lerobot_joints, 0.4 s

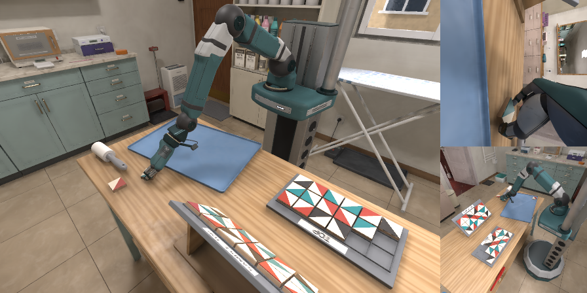R joints 0 53 100 -26 -55, 712 -18 16, 42 -49 -76, 76 65 0, 27, tips 15 17 125, 16 75 126, 6 43 73. Torso joints 630. Base. Camera 853 616 554, -48 -66 -58, -80 60 -1
{"j1.pos": -0.1, "j2.pos": 53.3, "j3.pos": 100.3, "j4.pos": -26.2, "j5.pos": -54.9, "grip.pos": 28, "thumb_x.pos": 15.3, "thumb_y.pos": 16.8, "thumb_z.pos": 124.5, "index_x.pos": 15.6, "index_y.pos": 74.7, "index_z.pos": 125.6, "middle_x.pos": 6.3, "middle_y.pos": 43.5, "middle_z.pos": 72.5, "t1.pos": 630.0, "forward.pos": 0.0, "left.pos": 0.0, "turn_left.pos": 0.0}

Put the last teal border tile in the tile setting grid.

{"j1.pos": 0.6, "j2.pos": 52.8, "j3.pos": 96.1, "j4.pos": -15.2, "j5.pos": -44.3, "grip.pos": 13, "thumb_x.pos": 15.1, "thumb_y.pos": 22.0, "thumb_z.pos": 123.9, "index_x.pos": 15.4, "index_y.pos": 70.2, "index_z.pos": 124.8, "middle_x.pos": 6.3, "middle_y.pos": 43.5, "middle_z.pos": 67.8, "t1.pos": 630.0, "forward.pos": 0.0, "left.pos": 0.0, "turn_left.pos": 0.0}
